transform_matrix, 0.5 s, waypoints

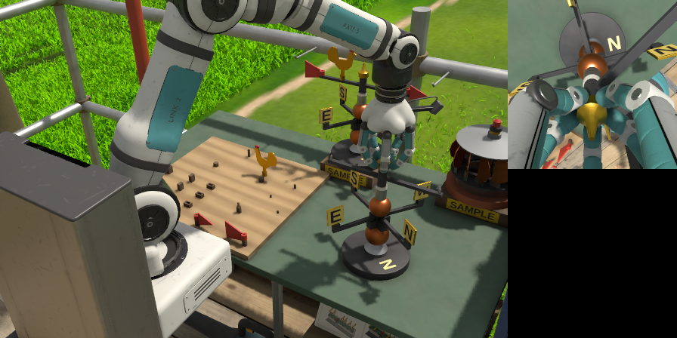R 537 -244 270, 0 0 -100, -97 25 0, 23, tips 0 -20 147, 18 -6 146, 11 15 147, -11 16 147, -19 -6 147. Base. Camera -421 -590 901, 68 49 -54, 56 -83 -5
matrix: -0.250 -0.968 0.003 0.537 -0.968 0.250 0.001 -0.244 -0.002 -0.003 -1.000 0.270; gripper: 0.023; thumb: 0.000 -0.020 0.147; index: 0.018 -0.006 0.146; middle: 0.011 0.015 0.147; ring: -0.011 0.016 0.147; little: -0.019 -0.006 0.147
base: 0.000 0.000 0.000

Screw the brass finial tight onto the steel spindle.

matrix: -0.035 -0.999 0.001 0.538 -0.999 0.035 0.001 -0.244 -0.001 0.000 -1.000 0.270; gripper: 0.027; thumb: 0.000 -0.021 0.147; index: 0.021 -0.006 0.147; middle: 0.013 0.017 0.148; ring: -0.011 0.017 0.147; little: -0.021 -0.007 0.147
